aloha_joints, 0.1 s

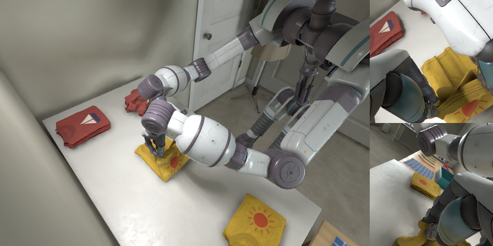R joints 62 21 -38 88 94 -88 -64, 652 30 158, -11 30 -95, -31 89 32, 0, tips 18 48 153, 30 64 155, 6 64 154. L joints 72 20 -42 82 58 -96 -30, 767 69 157, -10 30 -95, -31 90 32, 0, tips 16 -46 153, 27 -64 155, 6 -63 154. Torso joints 509. Base. Camera 893 533 841, -31 -61 -73, -92 40 5
[1.256, 0.346, -0.734, 1.426, 1.006, -1.675, -0.529, 0.00, 0.016, -0.046, 0.153, 0.027, -0.064, 0.155, 0.006, -0.063, 0.154, 1.074, 0.369, -0.655, 1.530, 1.639, -1.538, -1.115, 0.00, 0.018, 0.048, 0.153, 0.030, 0.064, 0.155, 0.006, 0.064, 0.154, 0.509, 0.000, 0.000, 0.000]

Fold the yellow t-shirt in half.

[1.288, 0.288, -0.787, 1.357, 0.957, -1.681, -0.516, 0.00, 0.024, -0.075, 0.143, 0.029, -0.045, 0.147, 0.007, -0.055, 0.150, 1.049, 0.388, -0.618, 1.481, 1.691, -1.553, -1.189, 0.00, 0.025, 0.073, 0.143, 0.029, 0.046, 0.147, 0.006, 0.057, 0.150, 0.509, 0.000, 0.000, 0.000]
